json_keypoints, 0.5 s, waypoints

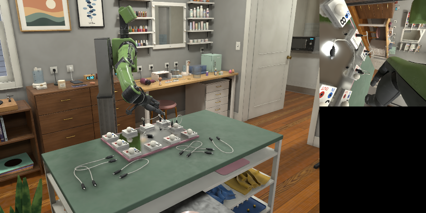R 228 -674 1000, 82 -1 -57, -4 100 -7, 12, tips 15 28 125, 15 66 125, 6 43 74, -10 40 66. Base. Camera 90 -1919 1415, 10 95 -29, 99 -11 -2
{"arm": {"points": [129.4, -673.0, 1068.1, 229.0, -689.7, 1001.4, 227.6, -657.8, 999.1], "thumb": [15.0, 27.6, 124.6], "index": [15.4, 65.7, 125.3], "middle": [6.2, 43.4, 74.1], "ring": [-10.0, 40.5, 66.0]}, "base": [0.0, 0.0, 0.000]}

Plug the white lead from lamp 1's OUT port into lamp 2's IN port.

{"arm": {"points": [67.4, -625.6, 971.3, 164.0, -648.7, 902.1, 169.6, -617.6, 907.0], "thumb": [15.7, 28.0, 124.8], "index": [15.5, 65.2, 125.2], "middle": [6.1, 43.6, 74.2], "ring": [-10.0, 40.5, 66.1]}, "base": [0.0, 0.0, 0.001]}
